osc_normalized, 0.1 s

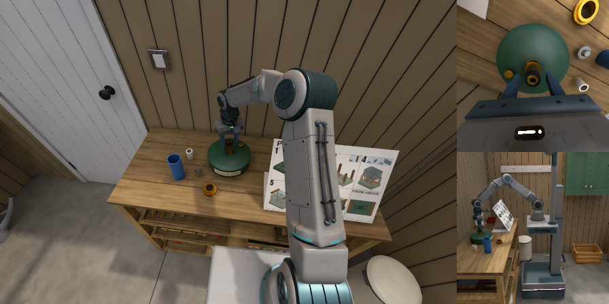R 603 213 936, 0 0 -100, -49 87 0, 54. Base. Head 6 49. Camera 1 158 1552, 66 7 -75, 10 -100 0

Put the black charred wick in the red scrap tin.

[0.000, 0.001, -0.017, 0.000, 0.000, 0.000, 0.01, 0.000, 0.000, 0.000, 0.000, 0.000]
